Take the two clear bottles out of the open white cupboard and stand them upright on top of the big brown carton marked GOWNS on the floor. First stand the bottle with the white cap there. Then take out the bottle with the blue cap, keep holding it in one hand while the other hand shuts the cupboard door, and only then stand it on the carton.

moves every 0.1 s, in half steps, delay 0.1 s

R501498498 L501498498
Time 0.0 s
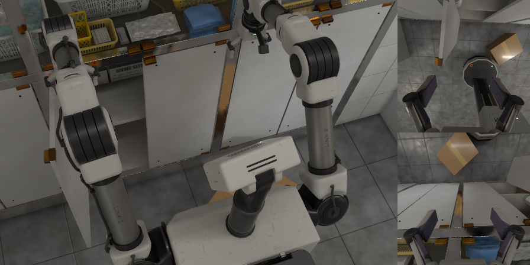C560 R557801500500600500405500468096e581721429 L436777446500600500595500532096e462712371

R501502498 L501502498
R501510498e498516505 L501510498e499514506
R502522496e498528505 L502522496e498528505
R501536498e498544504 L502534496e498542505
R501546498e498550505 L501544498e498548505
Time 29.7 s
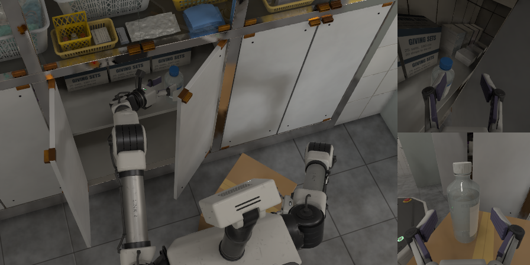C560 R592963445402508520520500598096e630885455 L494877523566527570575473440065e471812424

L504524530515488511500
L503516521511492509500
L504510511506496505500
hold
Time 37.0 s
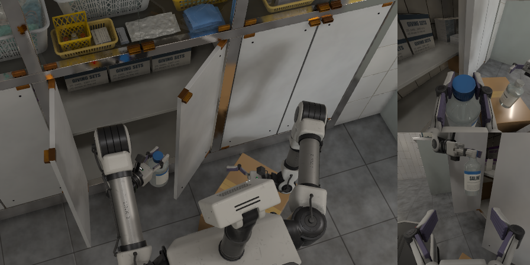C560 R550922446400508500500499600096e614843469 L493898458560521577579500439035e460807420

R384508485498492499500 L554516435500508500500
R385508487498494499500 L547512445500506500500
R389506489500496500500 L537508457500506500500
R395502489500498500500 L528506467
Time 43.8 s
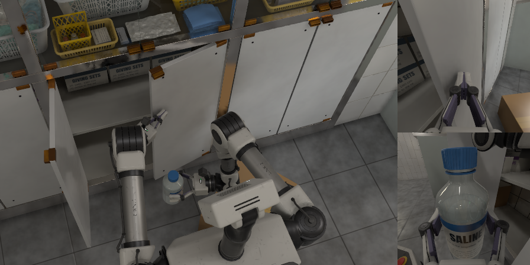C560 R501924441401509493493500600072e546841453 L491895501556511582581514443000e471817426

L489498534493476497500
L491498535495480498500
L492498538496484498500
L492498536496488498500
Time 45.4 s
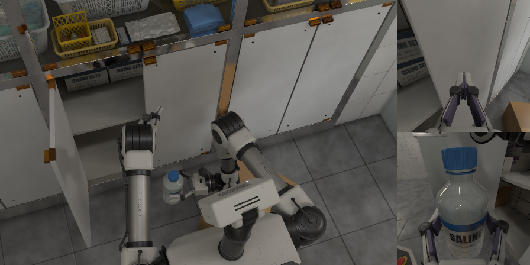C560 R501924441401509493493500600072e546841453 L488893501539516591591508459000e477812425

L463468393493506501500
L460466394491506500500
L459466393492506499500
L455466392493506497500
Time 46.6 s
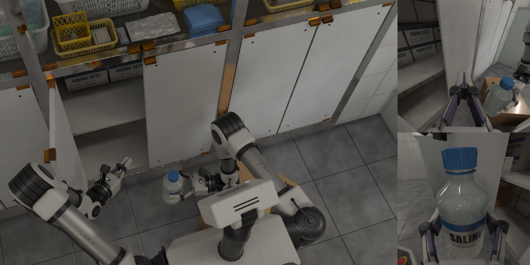C560 R501924441401509494494500600072e546841453 L462884442550519584586498449000e414798383

L446556425511510490500
L445558429511508490500
L442558430513508491500
L437560427512508492500
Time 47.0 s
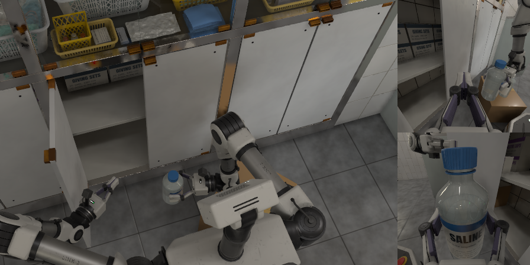C560 R501924441401510494493500600072e546841453 L451895428556508583583496444000e394820359

L432556427511510494500
L427554425509510495500
L423548428506510496500
L419542428505508498500
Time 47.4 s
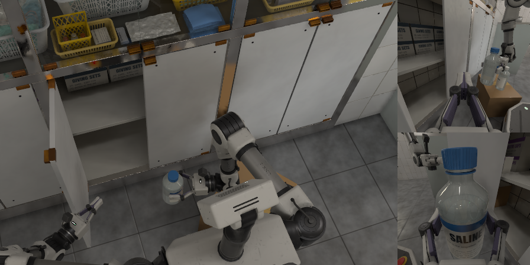C560 R501924441401509493493500600072e546841454 L437906415561500579579497439000e388835341

L412534433503508499500
L405524443502506501500
L399508467498506504500
L395494494495502506500
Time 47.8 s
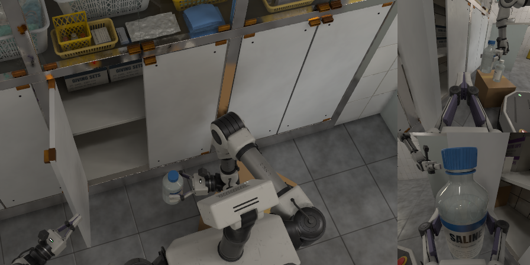C560 R501924441401509493493500600072e546841454 L420913403564499577577498436000e388842329

L410472529491498509500
L428456557488496512500
L456444572488494512500
L479444576488492512500
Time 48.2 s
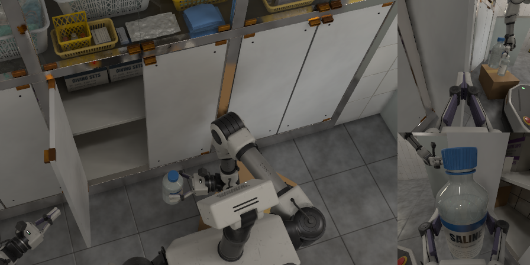C560 R501924441401509493493500600072e546841454 L403908410564508577577498436000e388840327

L496446571491490511500
L508452559493492510500
L526470540496494505500
L543488526
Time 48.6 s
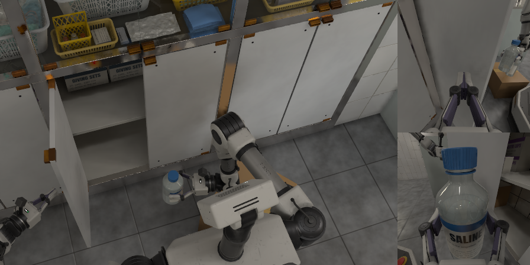C560 R501924441401509493493500600072e546841454 L402899423559517579580500440000e389834327

L555496519
L560496514
L564494514
L570494516499500502500
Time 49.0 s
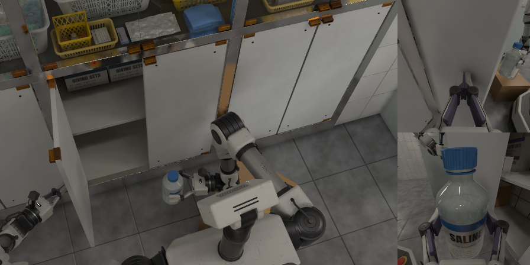C560 R501924441401509494493500600072e546841454 L412898427558517579581499441000e389831331

L573492522499498502500
L574490530499498502500
L574488536499498502500
L575488543497498503500
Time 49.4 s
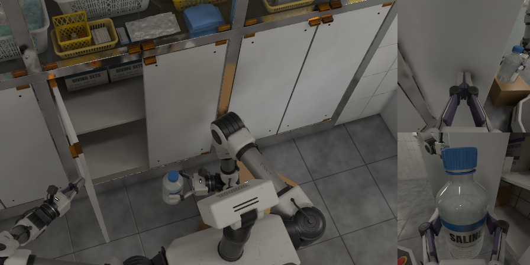C560 R501924441401509494493500600072e546841454 L426897433557518580581500442000e390825340

L575488552497498503500
L574486560497496503500
L575486572497496503500
L575482581497494503500
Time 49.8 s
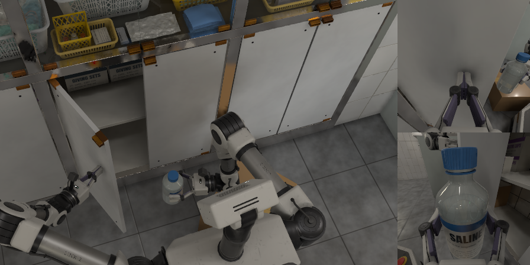C560 R501924441401510494494500600072e546841453 L440895444555521581583500444000e397814363

L571480590496494505500
L563478597496494505500
L550476602497494503500
L540478606495494502500
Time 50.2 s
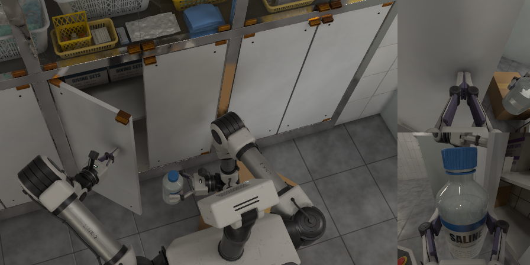C560 R501924441401509494493500600072e546841453 L453893461552526581584500446000e417804391

L526478606497492503500
L517480602497494503500
L507484591497496501500
L498486582497496501500
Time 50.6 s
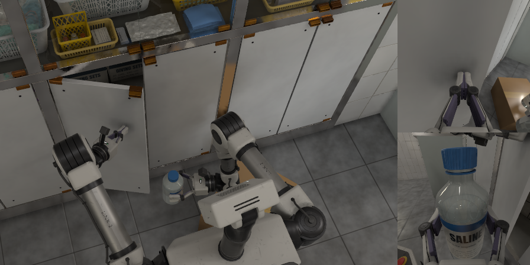C560 R501924441401509494494500600072e546841453 L458890482549530582586500449000e437800406

L493488569
L490488561
L488492551
L487494543
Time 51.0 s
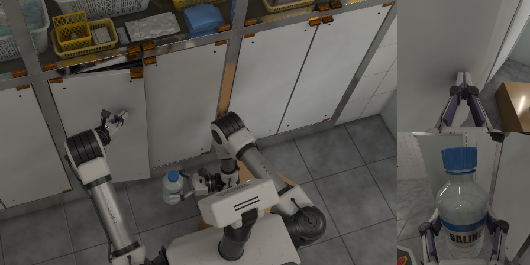C560 R501924441401509494494500600072e546841453 L456888495548531582587500450000e443803412

L487494534499498502500
L491496524
L493496515
L497498507
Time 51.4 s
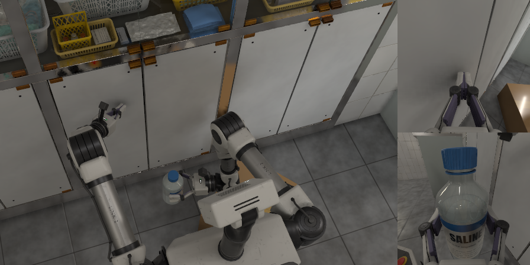C560 R501924441401509494493500600072e546841453 L454888502547531582587500451000e444806414

L498496504
hold
hold
R514500513500502500500 L503496484
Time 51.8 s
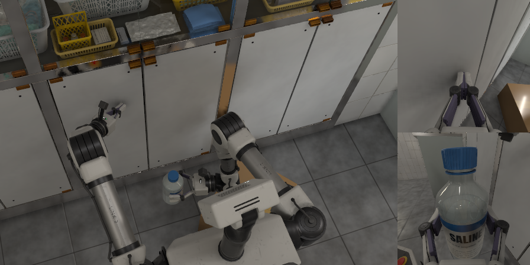C560 R501924441401509493493500600072e546841453 L454888502547532582587500450000e444807414

R526502529500504500500 L509498465500500500500
R544504549500508500500 L517502444497502501500
R557504559500508500500 L523506436497506503500
R571508572500510500500 L527514427492510507500
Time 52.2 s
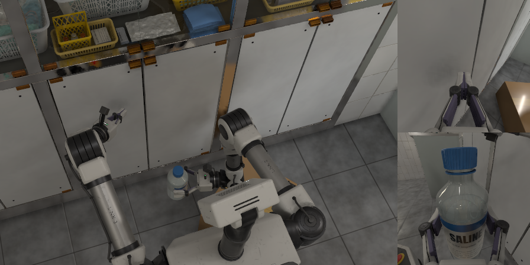C560 R507925448401510497497500600072e552842457 L456889495547532582587500450000e443804412

R578512580500512500500 L529524423487516509540
R584516582502516501500 L526528428484518510540
R587520579502518501500 L522530437484518510540
R590530572500518500500 L517526448487518509540
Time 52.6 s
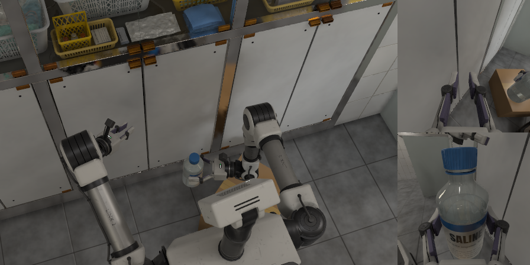C560 R522928463401509505505500600072e572844466 L461893482552541574582500442033e441800409

R593538566500520500500 L515522458488516508540
R592544558500522500500 L510516467490512507540
R595548552500524500500 L508512473493510506520
R596552544500524500500 L506506483
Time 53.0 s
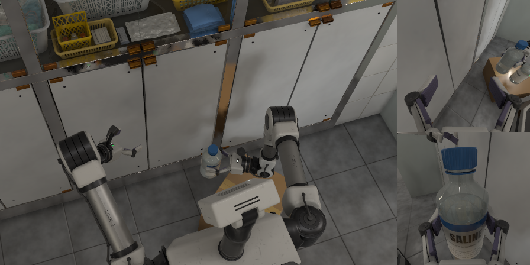C560 R540936476402509518518500598072e591851470 L463898474556549566576500435095e440799407

R597552538500526500500
R600554532500526500500
R600554526500528500500
R603556516500528500500
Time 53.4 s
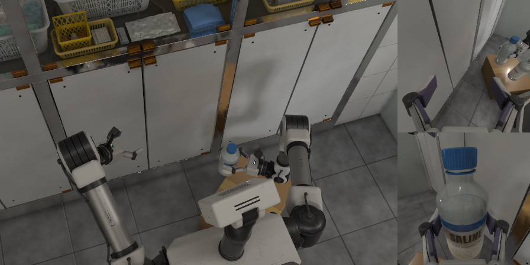C560 R559947484406509533534500594072e605862468 L464898473557551565575500434096e440798407

R602558507500530500500
R597560496500528500500
R585562488500524500500
R563564483500518500500
